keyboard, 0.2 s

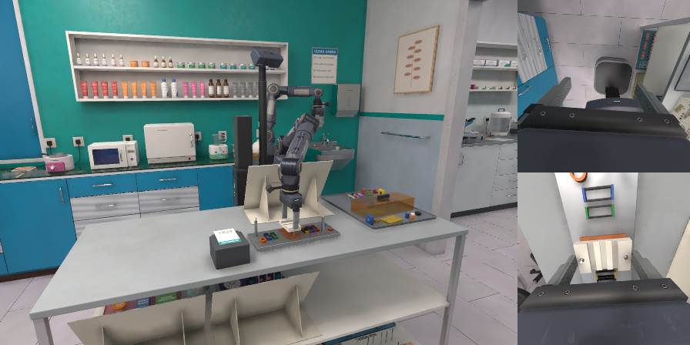R 120 462 1080, 0 100 0, -33 0 94, 92. L 417 152 2079, 0 100 0, 26 0 -97, 110. Base. Camera 537, 0 23 97, 100 1 0

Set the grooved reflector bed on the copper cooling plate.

R> f5 x10
